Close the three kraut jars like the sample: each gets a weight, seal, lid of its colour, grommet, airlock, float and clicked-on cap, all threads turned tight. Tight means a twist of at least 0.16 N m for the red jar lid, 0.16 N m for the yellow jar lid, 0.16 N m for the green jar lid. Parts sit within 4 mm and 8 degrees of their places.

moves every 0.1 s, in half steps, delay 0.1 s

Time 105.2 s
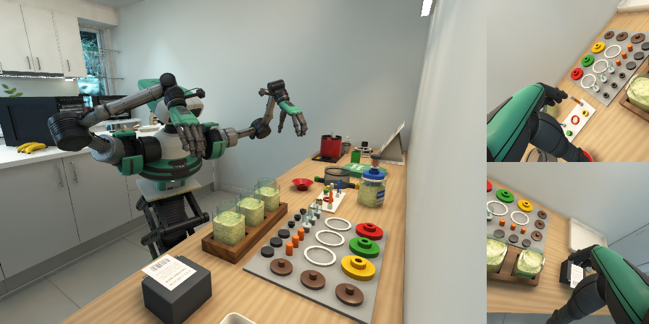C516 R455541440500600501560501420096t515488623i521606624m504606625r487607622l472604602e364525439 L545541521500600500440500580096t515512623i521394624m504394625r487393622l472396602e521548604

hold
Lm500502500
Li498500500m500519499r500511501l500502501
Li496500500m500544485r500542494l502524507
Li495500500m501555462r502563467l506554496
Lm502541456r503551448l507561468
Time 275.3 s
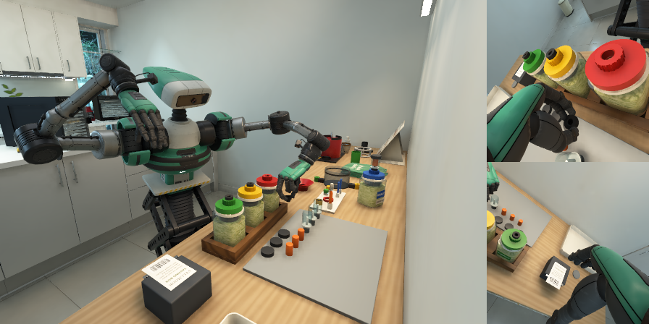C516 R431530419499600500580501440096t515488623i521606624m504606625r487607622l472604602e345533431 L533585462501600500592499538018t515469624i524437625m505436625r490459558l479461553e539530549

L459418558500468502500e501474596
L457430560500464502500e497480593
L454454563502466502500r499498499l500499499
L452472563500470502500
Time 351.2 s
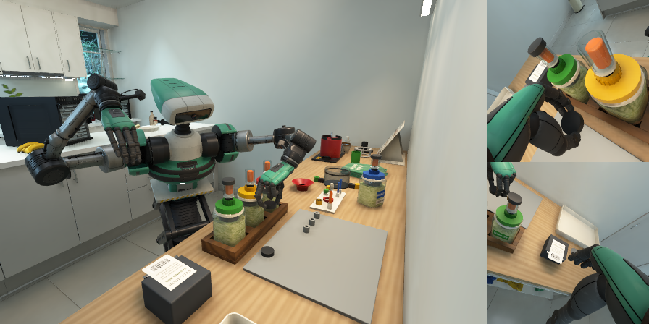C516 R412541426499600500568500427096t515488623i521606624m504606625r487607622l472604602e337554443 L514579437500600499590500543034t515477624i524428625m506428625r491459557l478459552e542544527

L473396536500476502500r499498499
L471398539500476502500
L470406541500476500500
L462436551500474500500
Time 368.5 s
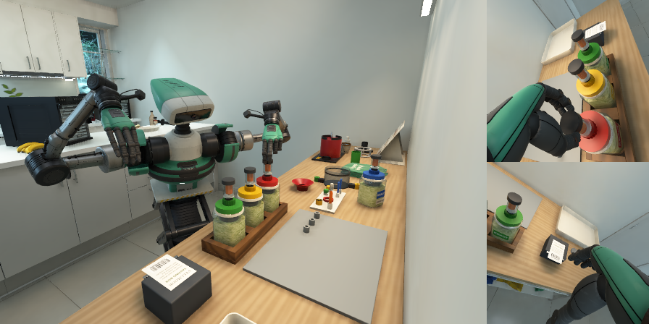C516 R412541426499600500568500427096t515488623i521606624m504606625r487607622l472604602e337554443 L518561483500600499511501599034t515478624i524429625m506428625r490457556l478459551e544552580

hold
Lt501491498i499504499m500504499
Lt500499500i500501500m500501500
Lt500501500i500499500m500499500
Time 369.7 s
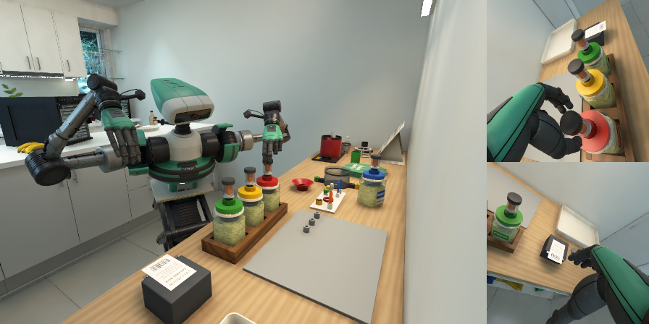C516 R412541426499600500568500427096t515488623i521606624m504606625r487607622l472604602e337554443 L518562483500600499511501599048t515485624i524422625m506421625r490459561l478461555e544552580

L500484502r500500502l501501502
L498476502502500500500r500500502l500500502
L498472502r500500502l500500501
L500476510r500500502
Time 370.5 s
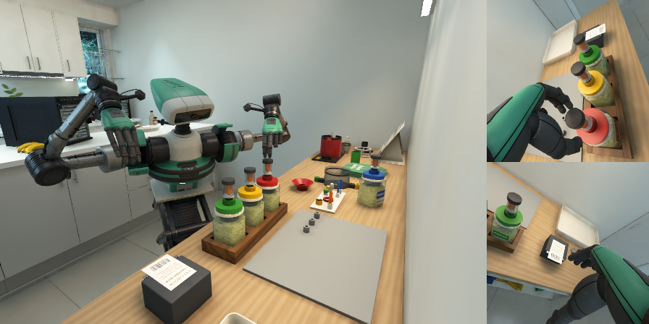C516 R412541426499600500568500427096t515488623i521606624m504606625r487607622l472604602e337554443 L518556489500600499511501599049t515485624i524422625m506421625r490459566l479461559e543553582

L500520512
L500522502
L500522498
L500528500
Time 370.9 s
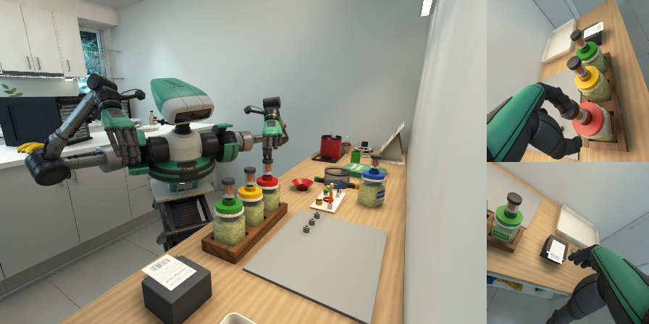C516 R412541426499600500568500427096t515488623i521606624m504606625r487607622l472604602e337554443 L519558491500600498511502599048t515485624i524422625m506422624r490460566l479461559e542555585

L502536500i500498501m501498501
L502538500m501498502
hold
Li499497502m501497503
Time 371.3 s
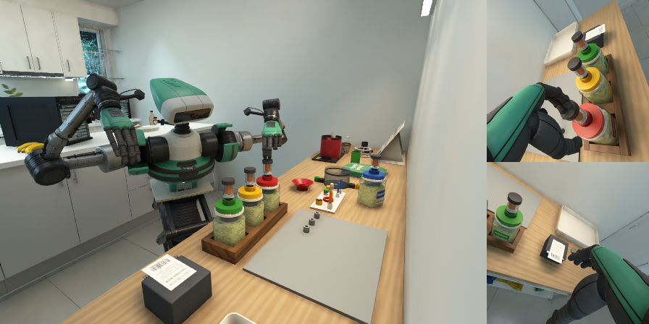C516 R411541427500600500568500427096t515488623i521606624m504606625r487607622l472604602e337554443 L518559491500600495510505599047t515485624i524423624m506423624r490460566l479461559e541557587

hold
hold
L502522500i499496502m501496503
L502506498
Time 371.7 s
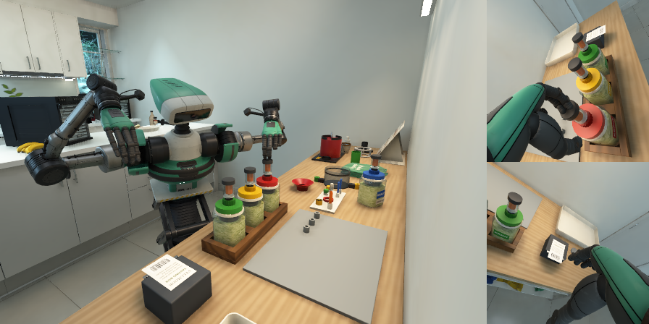C516 R411541426499600500568500427096t515488623i521606624m504606625r487607622l472604602e337554443 L518559492500600495511505599048t515485624i524422626m506422625r490460566l479461559e542557587

L502490491
L498478482i500497500
L495480468i500500499
L494492460i501502499m500501499
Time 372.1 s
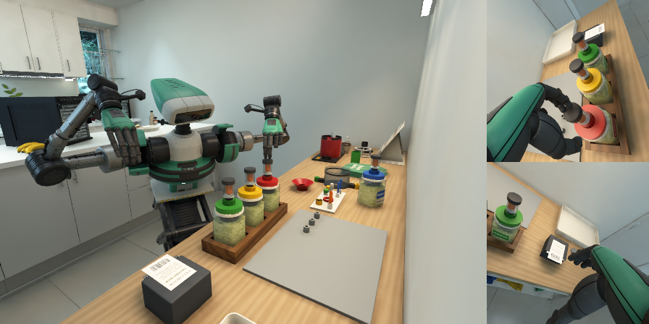C516 R412541426499600500568500427096t515488623i521606624m504606625r487607622l472604602e337554442 L518555488500600499511501599051t515485624i523419626m507419627r490460566l479461559e544552581

L496512470502500500500m500502498
L500526488
L502528498
L500524500
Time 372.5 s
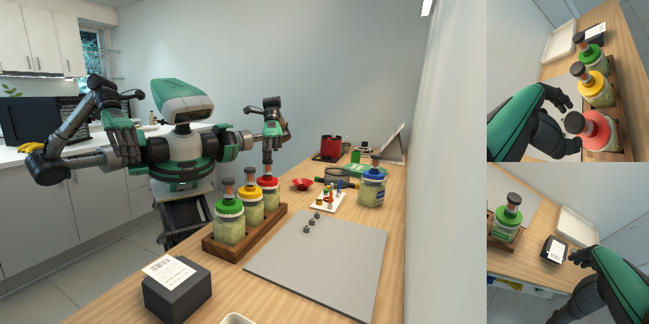C516 R412541426499600500568500427096t515488623i521606624m504606625r487607622l472604602e337554443 L518560484500600500511500599049t515485624i524421626m507421625r490460566l479461559e544551579

L498514500
hold
hold
Lt500498500i500503500m500503500
Lt500492500i500505500m500508500
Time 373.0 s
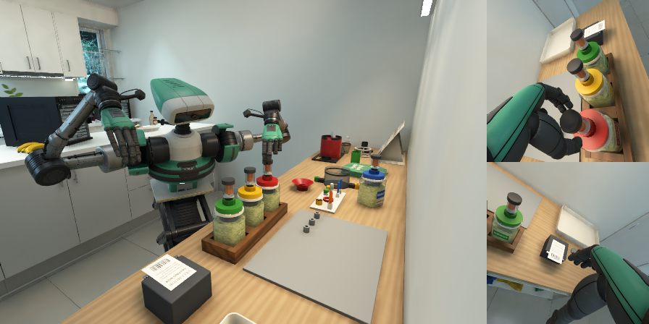C516 R412541426499600500568500427096t515488623i521606624m504606625r487607622l472604602e337554443 L518561484500600500511500599049t515485624i524421626m507421625r490460566l479461559e544552579

Lt500495500i500506500m500505500
Lt500496500i500506500m500505500
Lt500501500i500503500m499500500
Lt500497499m499502499
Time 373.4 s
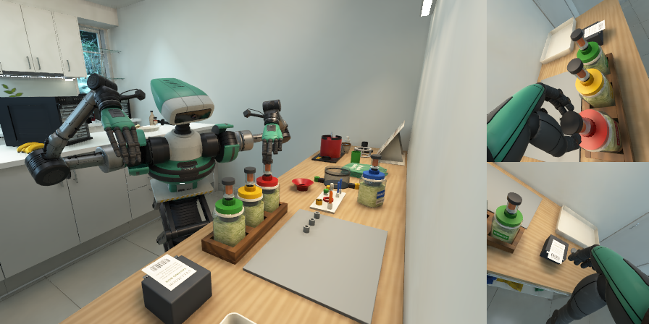C516 R412541426499600500568500427096t515488623i521606624m504606625r487607622l472604602e337554443 L518561484500600500511500599038t515480624i524428626m507427625r490460566l479461559e544552580

Lt501492499i499503499m500504499r500500497l500500498
Lt501489498i499504498m500506498l501500497
Li499504499r500500497
L500498500t500490498i500505499m500507498r500500497l501499497
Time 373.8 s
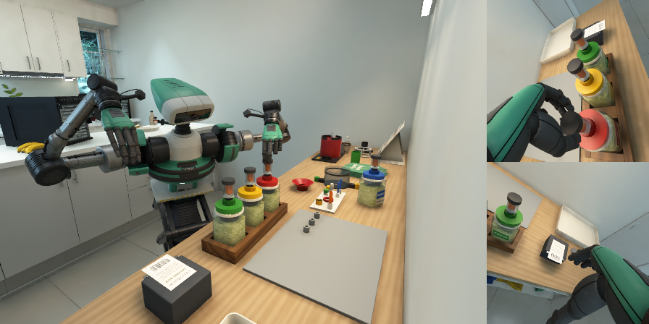C516 R412541426499600500568500427096t515488623i521606624m504606625r487607622l472604602e337554443 L518561484500600500511500599035t515479624i524429625m506428625r490460563l479461557e544552580

Lm500506499r500500497
L500498498r500500497l500500498
L499498496r500500497l500500498
L499500496
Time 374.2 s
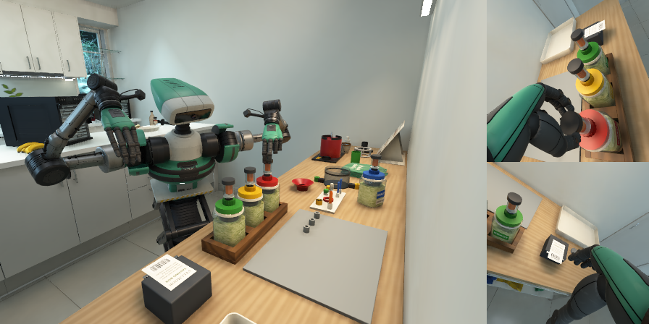C516 R412541426499600500568500427096t515488623i521606624m504606625r487607622l472604602e337554443 L518561484500600500511500599035t515478624i524429625m506428625r491460560l479460554e544551579

L500502498r500499498l500499498
hold
hold
Lr499499499l500499499
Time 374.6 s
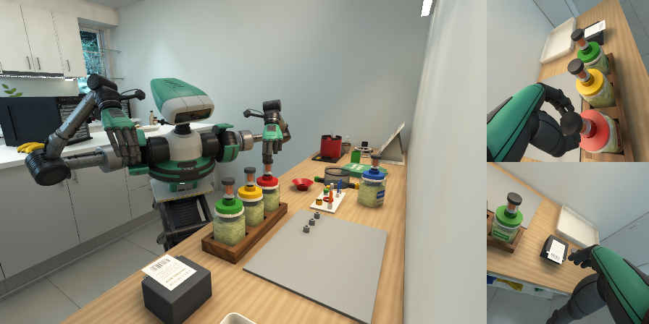C516 R412541426499600500568500427096t515488623i521606624m504606625r487607622l472604602e337554443 L518561483500600500511500599035t515479624i524429625m506428625r490459557l478459552e544551579

hold
Lt500492499i499503500m500505499
Lt500497500i500501500m500502500r501500500
Lt500501500i500499500m500499500r501501501l500501501
Lt500501500i500499500
Lt500502500i500498500m500498500
Lt500502500i500497500m500497500
Lt500504500i500495500m500495500r500500501l501500501
Li500495500r499500503l501501504
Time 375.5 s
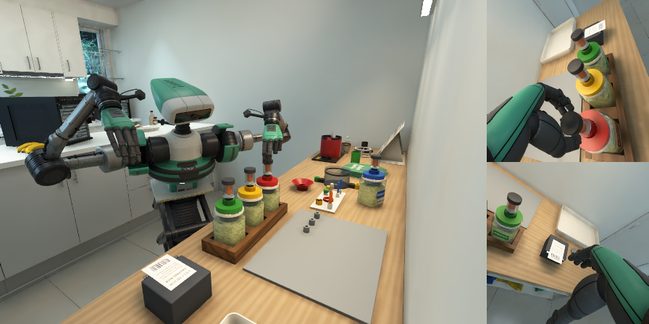C516 R412541426499600500568500427096t515488623i521606624m504606625r487607622l472604602e337554443 L518561483500600500511500599041t515482624i524426625m506425626r491460558l478460552e544551579

Lr499501504
hold
L500498500t500501500r500500502l500500502
L500482500r500500502
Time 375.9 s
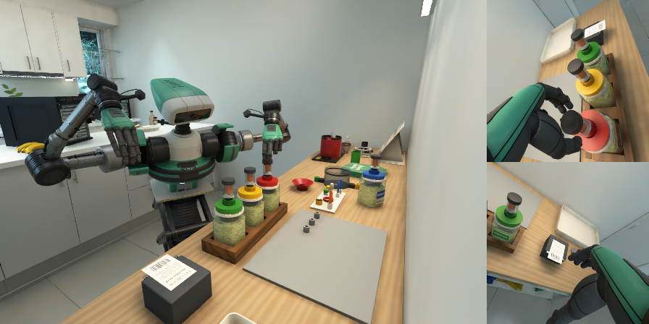C516 R412541426499600500568500427096t515488623i521606624m504606625r487607622l472604602e337554443 L518561483500600500511500599048t515484624i524422625m506422626r490461562l479461556e544551579

L498462502t500502500i500498500m500498500r500500502l500500502
L494436509t500508500i500492500m500492500r500500502l500500502
L488418521t500513500i500487500m500487500r500500502
L477420537t500517500i500483500m500484500
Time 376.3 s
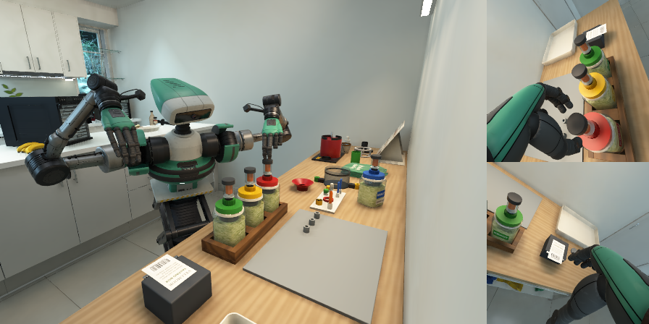C516 R412541426499600500568500427096t515488623i521606624m504606625r487607622l472604602e337554443 L517551484500600500511500599057t515489624i524417625m506417626r490460564l479461559e545547575

L471432547t500516500i500485500m500485500r500499501
L476452542
L484472530
L493488514
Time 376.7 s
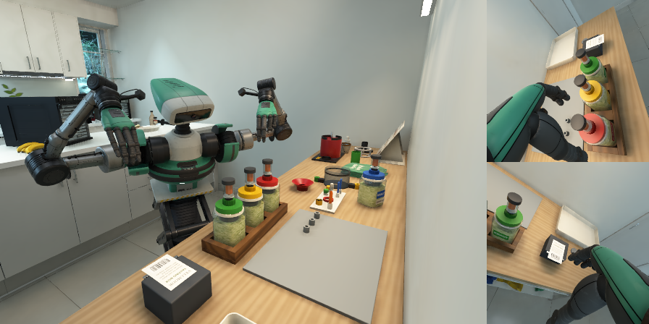C516 R412541426499600500568500427096t515488623i521606624m504606625r487607622l472604602e337554443 L512539493500600500511500599093t515507624i524400625m506400626r490460566l479461559e545544575

hold
hold
hold
hold
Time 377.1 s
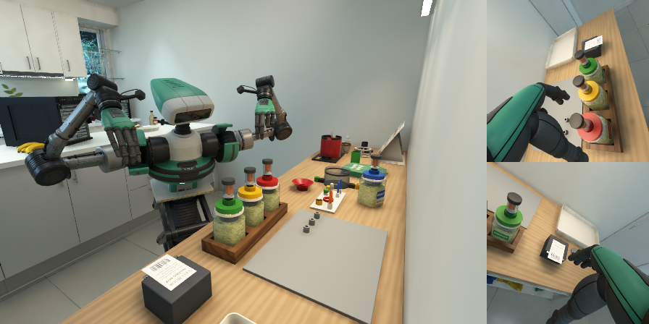C516 R412541426499600500568500427096t515488623i521606624m504606625r487607622l472604602e337554443 L511538494500600500511500599093t515508624i524399625m506399626r490460566l479461559e545544575

hold
hold
hold
hold
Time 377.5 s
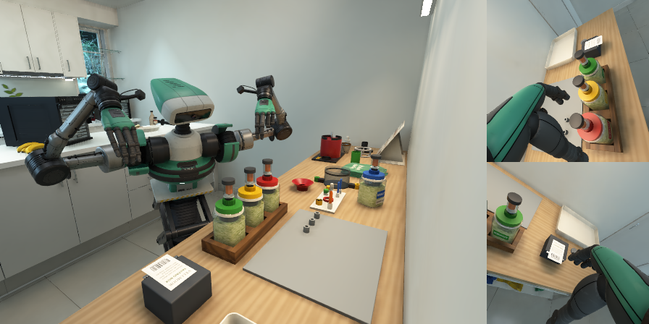C516 R412541426499600500568500427096t515488623i521606624m504606625r487607622l472604602e337554443 L511538494500600500511500599093t515508624i524399625m506399626r490460566l479461559e545544575

hold
hold
hold
hold
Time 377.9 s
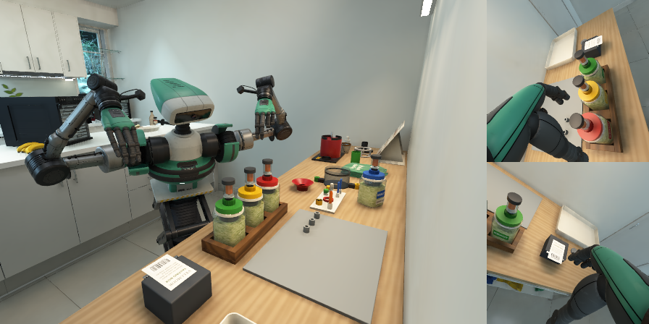C516 R412541426499600500568500427096t515488623i521606624m504606625r487607622l472604602e337554443 L511538494500600500511500599093t515508624i524399625m506399626r490460566l479461559e545544575

done
